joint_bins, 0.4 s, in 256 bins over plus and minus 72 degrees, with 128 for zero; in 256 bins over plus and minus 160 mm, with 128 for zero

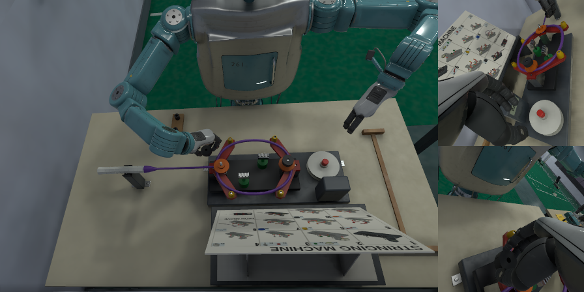R joints 77 38 -55 91 108 -99 -70, 462 -162 189, 0 0 -100, -55 84 0, 28, tips 16 27 124, 24 69 125, 6 70 125. L joints 102 85 -76 125 100 -66 -2, 427 300 265, 0 0 -100, -73 68 0, 37, tips 15 -21 124, 24 -72 125, 6 -73 125. Torso joints 248. Base. Camera 868 -49 972, -47 -8 -88, 0 100 -9

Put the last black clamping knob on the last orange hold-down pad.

139 110 126 106 124 126 131 34 128 128 128 128 128 128 128 128 128 128 128 128 128 128 128 128 98 128 128 128 128 128 128 128 128 128 128 128 128 128
